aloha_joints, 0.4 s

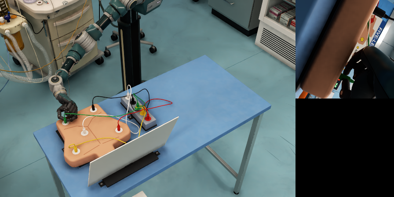R joints 159 120 -129 40 -45 45 10, 309 -872 77, 50 -84 -22, 86 51 3, 1, tips 13 35 106, 19 57 107, 7 45 63, -10 44 56, -22 42 50. Torso joints 682. Base. Camera 1379 -1485 1340, -48 54 -69, 75 66 -1
[2.770, 2.103, -2.250, 0.702, -0.784, 0.779, 0.170, 0.01, 0.013, 0.035, 0.106, 0.019, 0.057, 0.107, 0.007, 0.045, 0.063, -0.010, 0.044, 0.056, -0.022, 0.042, 0.050, 0.682, 0.000, 0.000, 0.000]

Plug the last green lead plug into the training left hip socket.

[2.766, 2.113, -2.252, 0.715, -0.788, 0.770, 0.172, 0.00, 0.017, 0.045, 0.101, 0.021, 0.047, 0.102, 0.007, 0.045, 0.063, -0.010, 0.044, 0.055, -0.022, 0.042, 0.050, 0.681, 0.000, 0.000, 0.000]
